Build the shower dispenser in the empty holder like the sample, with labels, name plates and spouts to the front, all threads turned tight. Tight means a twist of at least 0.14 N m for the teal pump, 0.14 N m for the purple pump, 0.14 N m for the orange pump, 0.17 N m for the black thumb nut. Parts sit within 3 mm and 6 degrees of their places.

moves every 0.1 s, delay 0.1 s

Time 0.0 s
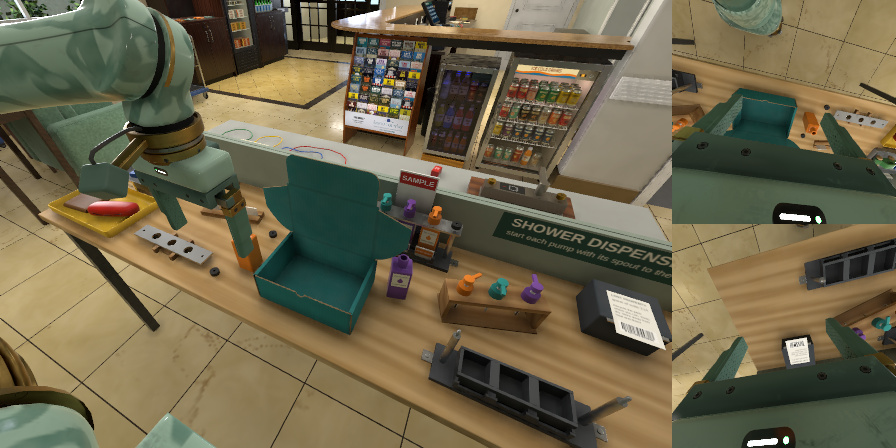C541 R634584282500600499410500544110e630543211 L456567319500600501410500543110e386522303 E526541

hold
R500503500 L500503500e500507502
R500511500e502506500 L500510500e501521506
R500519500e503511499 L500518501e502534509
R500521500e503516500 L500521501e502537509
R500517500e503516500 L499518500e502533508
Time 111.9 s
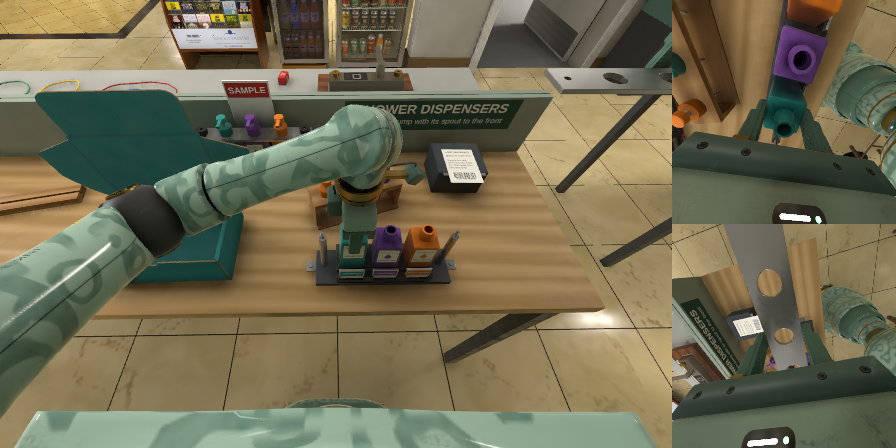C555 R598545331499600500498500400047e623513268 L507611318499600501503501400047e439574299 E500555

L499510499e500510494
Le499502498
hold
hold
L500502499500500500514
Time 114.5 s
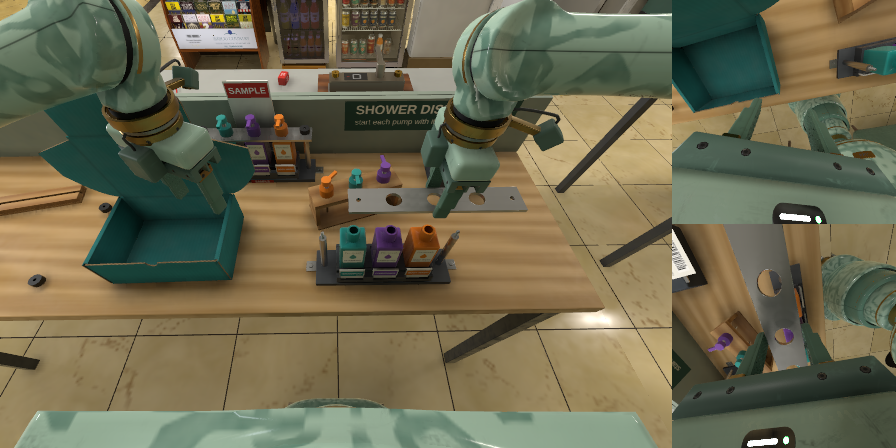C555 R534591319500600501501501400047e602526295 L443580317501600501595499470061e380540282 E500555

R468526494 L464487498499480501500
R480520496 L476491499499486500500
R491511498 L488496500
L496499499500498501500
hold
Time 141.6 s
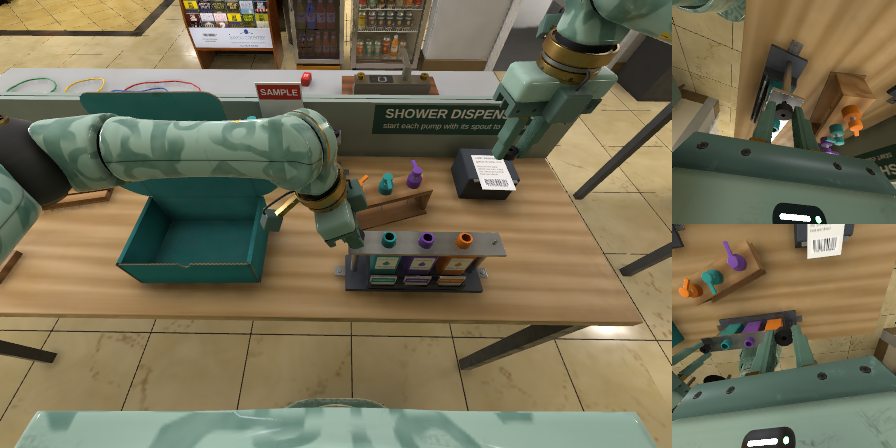C555 R565575334500600500600500508023e616533283 L508603315537593506485500599024e415551304 E500555

hold
L500503500
L500506500
hold
hold
hold
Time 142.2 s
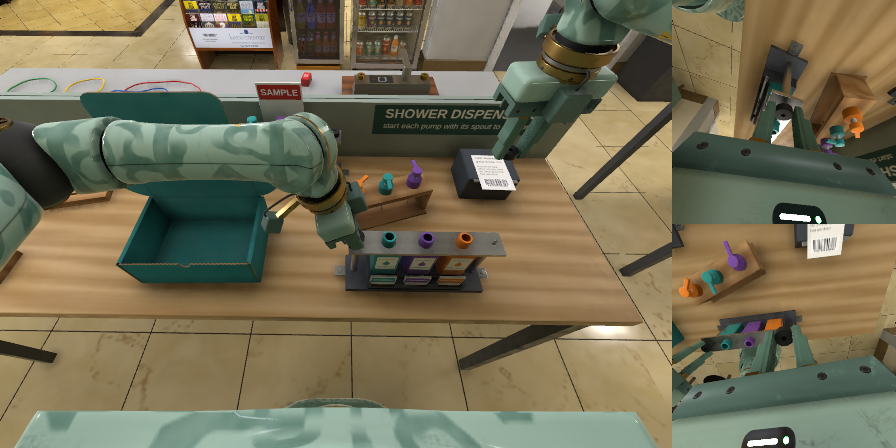C555 R565575334500600500600500508023e616533283 L508605315537593506485500599024e415552304 E500555

R501505495500493500500
R503511488500485500500
R506518481500476500500
R507524477500469500500
R508529472499464500500
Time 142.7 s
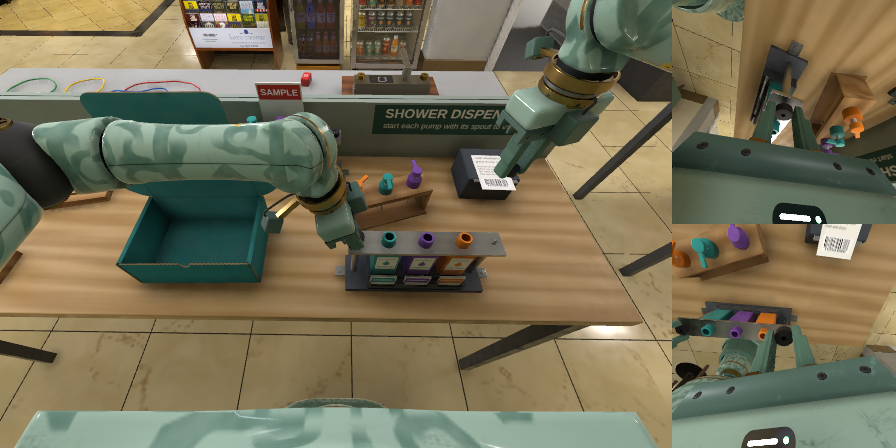C555 R567582326500600500591500541023e621539278 L508605315537593506485500599024e415552304 E500555

R509531470499461500500
R508530472499463500500
R506526476499469500500
R504521484499479500500
R503516490500488500500
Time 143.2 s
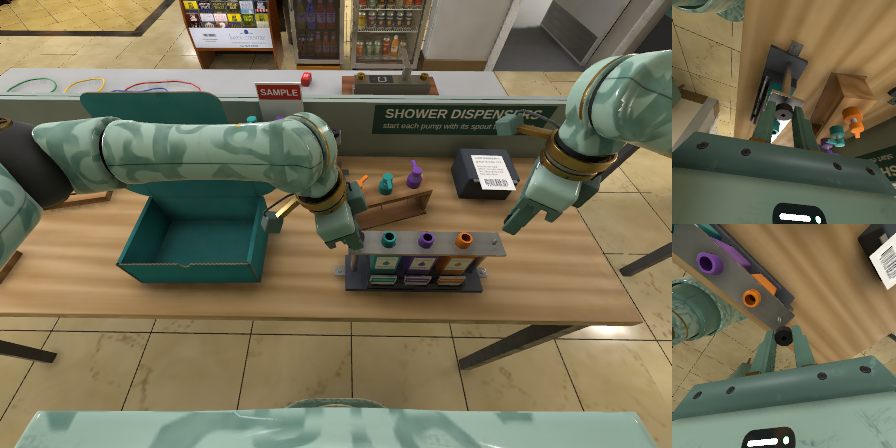C555 R571597313500600498553502585023e627548268 L508605315537593506485500599024e415552304 E500555

R501508496500494500500
R500502499
R500500500
hold
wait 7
R495506502
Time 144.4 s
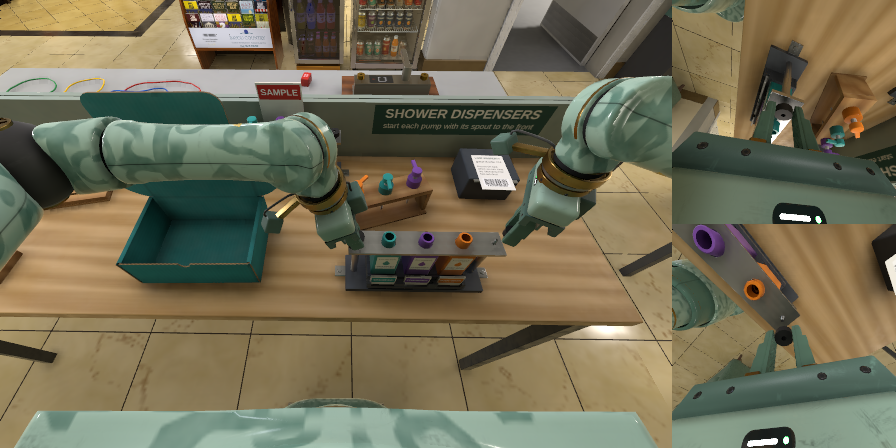C555 R571600312500600498548502588023e627549267 L508605315537593506485500599024e415552304 E500555

R491512504501500501500
R493513503
R497510501
R500506500
hold
